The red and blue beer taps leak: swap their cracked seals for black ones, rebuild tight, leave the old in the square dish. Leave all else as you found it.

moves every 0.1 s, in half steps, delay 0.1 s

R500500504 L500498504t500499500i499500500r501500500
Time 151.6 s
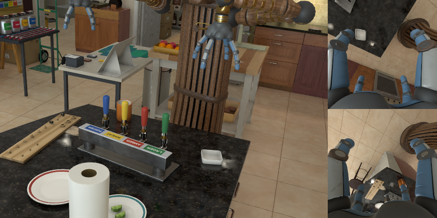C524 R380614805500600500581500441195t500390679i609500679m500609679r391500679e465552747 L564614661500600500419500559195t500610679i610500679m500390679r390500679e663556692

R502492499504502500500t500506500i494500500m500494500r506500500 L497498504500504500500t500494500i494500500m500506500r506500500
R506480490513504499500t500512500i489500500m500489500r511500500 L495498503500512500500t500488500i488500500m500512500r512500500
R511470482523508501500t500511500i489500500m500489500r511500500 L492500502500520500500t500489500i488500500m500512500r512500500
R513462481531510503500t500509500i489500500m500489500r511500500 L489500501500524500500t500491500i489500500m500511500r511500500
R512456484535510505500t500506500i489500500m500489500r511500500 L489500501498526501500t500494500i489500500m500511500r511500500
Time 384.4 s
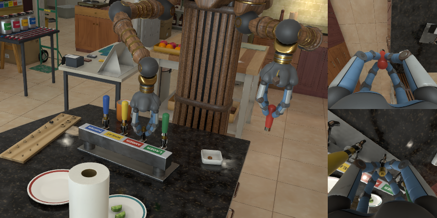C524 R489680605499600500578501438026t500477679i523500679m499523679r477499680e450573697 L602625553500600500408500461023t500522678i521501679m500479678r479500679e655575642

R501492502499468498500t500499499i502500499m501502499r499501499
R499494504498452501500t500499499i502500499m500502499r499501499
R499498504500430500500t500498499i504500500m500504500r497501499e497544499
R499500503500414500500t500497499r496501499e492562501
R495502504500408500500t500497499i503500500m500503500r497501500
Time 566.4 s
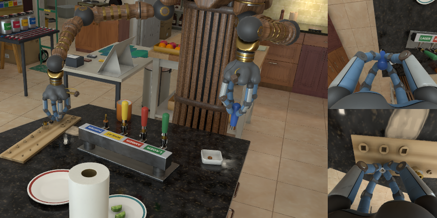C524 R377708678500600500415500447014t500483678i517500679m500517679r483500679e393595774 L569625549500600500406500466022t500521678i520500679m500479679r479500678e629570635

R501496504 Lt498489494
Rt500498500i502500500m500501500r498500500 Lt498489494
R501496502t500498500i502500500m500502500r498500500 Lt498489494
Rt500497500i503500500m500503500r497500500 Lt498489494
R503492501t500493500i507500500m500508500r492500500 Lt498489494
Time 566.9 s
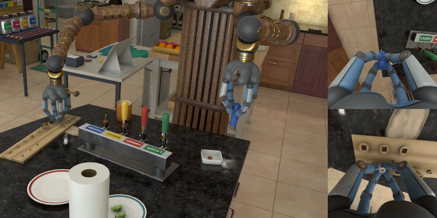C524 R377707678500600500415500447019t500481679i520500679m500519679r481500679e393595774 L569625549500600500406500466022t500521678i520500679m500479679r479500678e629570635

R503488501m500506500 Lt498489494
R504474501500498500500m500505500 Lt498489494
R508458498500492500500 Lt498489494
R521446487500486500500 Lt498489494
R542440474500482500500 Lt498489494
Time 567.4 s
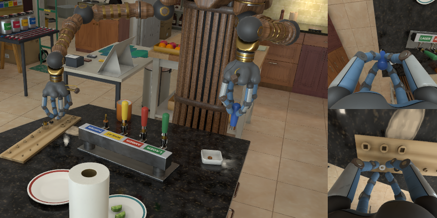C524 R377702678500600500417500445033t500474679i526500679m500526679r473500679e393591775 L569625549500600500406500466022t500521678i520500679m500479679r479500678e629570635

R560438459500480500500 Lt498489494
R572442449500478500500 Lt498489494
R579448445500476500500 Lt498489494
R581452446501476497500 Lt498489494
R581452445499476498500e518490439 Lt498489494
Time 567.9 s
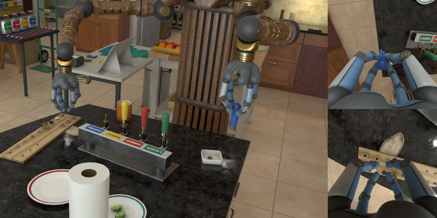C524 R393687666499600500429499429033t500474679i527500679m500527679r473500679e394582767 L569625549500600500406500466022t500521678i520500679m500479679r479500678e629570635

R580454447500474500500e520494439 Lt498489494
R580454447500474500500e525490433 Lt498489494i485501492
R580454447500476500500 Lt498489494
R581454445500476500500 Lt498489494
R581452444500476500500 Lt498489494
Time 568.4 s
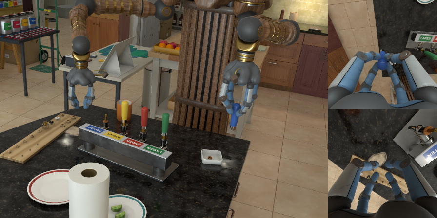C524 R415674651500600500448500414033t500474679i527500679m500527679r473500679e399577752 L569625549500600500406500466022t500521678i520500679m500479679r479500678e629570635

R579454445499476498500 Lt498489494
R579454445499476498500 Lt498489494
R574464451500476500500 Lt498489494
R567476455500476500500 Lt498489494
R552496466500480500500 Lt498489494
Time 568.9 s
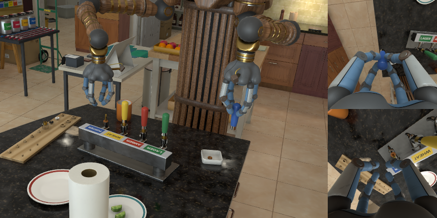C524 R437663635500600500470500405033t500474679i527500679m500527679r473500679e409572735 L570625549500600500406500466022t500521678i520500679m500479679r479500678e629570635

R533518479498484501500 Lt498489494
R516534491497488499500 Lt498489494
R504540501499490498500 Lt498489494
R499532504500492500500 Lt498489494
R499516504 Lt498489494
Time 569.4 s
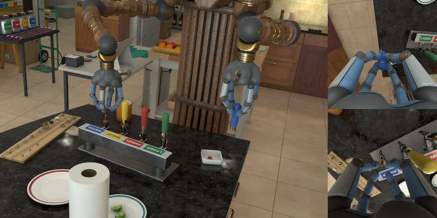C524 R445668629500600501484501401033t500474679i527500679m500527679r473500679e413576728 L570625549500600500406500466022t500521678i520500679m500479679r479500678e629570635

R501506502 Lt498489494m500517490
R501502502 Lt498489494
Lt498489494
Lt498489494m499517491
Lt498489494
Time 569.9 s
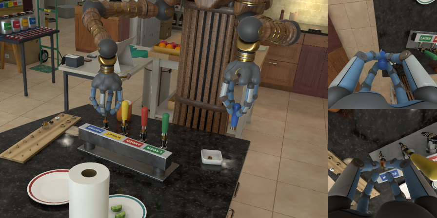C524 R445671629500600500486500401033t500474679i527500679m500527679r473500679e414578727 L570625549500600500406500466022t500521678i520501679m500479678r479500678e629570635

Lt498489494
Lt498489494
Lt498489494
Lt498489494
Lt498489494
R499500504 Lt498489494
R497500505 Lt498489494
Lt498489494
Lt498489494i485500492
Lt498489494
Lt498489494
R501500504 Lt498489494
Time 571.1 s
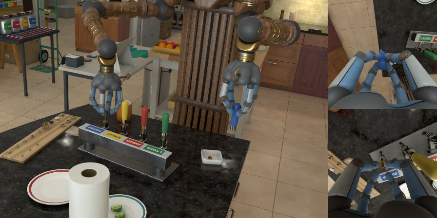C524 R445671629500600500486500401033t500474679i527500679m500527679r473500679e413578728 L570625549500600500406500466022t500521678i520501679m500479678r479500678e629570635

R499510503 Lt498489494
R499520503 Lt498489494
R501530502 Lt498489494
R501536502 Lt498489494
R501534502 Lt498489494r518501490
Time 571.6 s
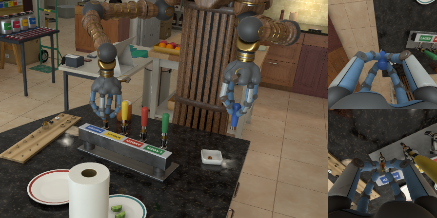C524 R445676629500600501486501401033t500474679i527500679m500527679r473500679e414580727 L570625549500600500406500466022t500521678i520501679m500479678r479500678e629570635

R499528503 Lt498489494
R499520504 Lt498489494
R499514504 Lt498489494
Lt498489494
Lt498489494
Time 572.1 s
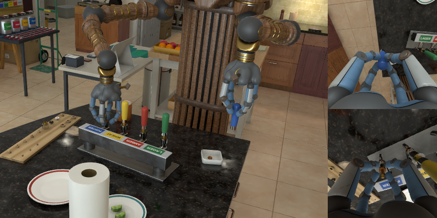C524 R445683629500600501486501401033t500474679i527500679m500527679r473500679e414584726 L570625549500600500406500466022t500521678i520501679m500479678r479500678e629570635

Lt498489494
Lt498489494
Rt500503500i496500500m500496500r504500500 Lt498489494
Rt500505500i494500500m500495500r506500500 Lt498489494
Rt500505500m500495500 Lt498489494
Rt500505500i494500499m500494499r506500499 Lt498489494
Rt500505500i494500500m500494500r506500500 Lt498489494
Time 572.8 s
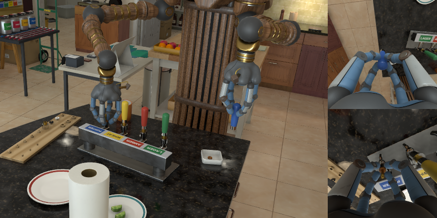C524 R445683629500600500486500401025t500478679i522500679m500523679r478500679e414585726 L570625549500600500406500466022t500521678i520501679m500479678r479500678e629570635

Rt500505500i494500500m500495500r506500500 Lt498489494
Rt500501500i500500499m500500499r503500500 Lt498489494
Rt500505497i491500495m500492495r508500495 Lt498489494r518500490
Rt500510494i483500490m500484491r516500490 Lt498489494
Ri484500491m500485492r515500491 Lt498489494
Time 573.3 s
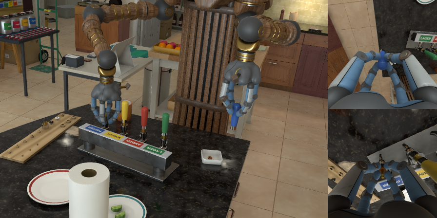C524 R445683629500600500486500401018t500482679i519500679m500519679r482500680e414585726 L570625549500600500406500466022t500521678i520501679m500479678r479500678e629570635

Rr514500492 Lt498489494
Rm500487493 Lt498489494
Lt498489494
Lt498489494
Lt498489494
R501498504498510501500 Lt498489494
R501498504498544501500 Lt498489494
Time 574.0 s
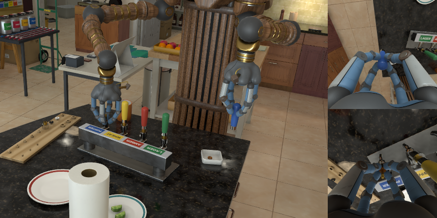C524 R445683629500600500486500401015t500483678i518500679m500518678r483500679e414585726 L570625549500600500406500466022t500521678i520501679m500479678r479500678e629570635

R499496504499578498500 Lt498489494
R501496502499592498500i485503492m498487493r513498492 Lt498489494
R501496502500594500500t500509495i483505491m496485492r515496491 Lt498489494
R501496502500594500500t500508495i486507492m494488493r512494493 Lt498489494
R499498503500596500500t500509494i484507491m495486492r513494492 Lt498489494
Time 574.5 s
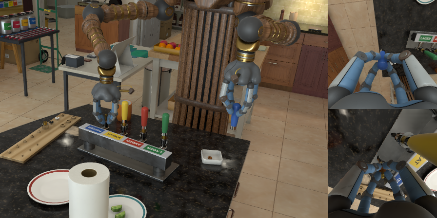C524 R445683629500600500427500432014t500483678i517497678m503517678r484503678e414584726 L570625549500600500406500466022t500521678i520501679m500479678r479500678e629570635

R499498503500596500500t500511493i482505489m497483490r517496490 Lt498489494
R499496504498594501500i481503489m499482490r519498489 Lt498489494
R499496504498594501500m500482490 Lt498489494
R499496504500594500500t500511494m501482490 Lt498489494
R499496504500594500500i482501490 Lt498489494
